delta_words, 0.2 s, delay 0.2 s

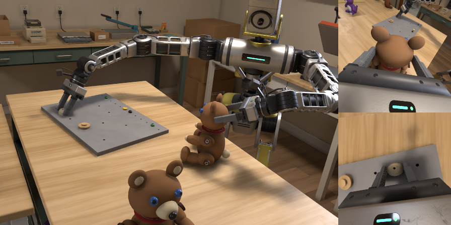R -387 594 1297, -39 85 -35, -67 0 74, 44. L 214 453 1052, -85 42 33, 37 0 93, 99. Base. Camera 625, 3 40 92, 100 -8 0

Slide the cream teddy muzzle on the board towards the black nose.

R right 5 up 24 away 2 tipaway 0 close 10 L down 1 tipaway 0 close 10 B500500500
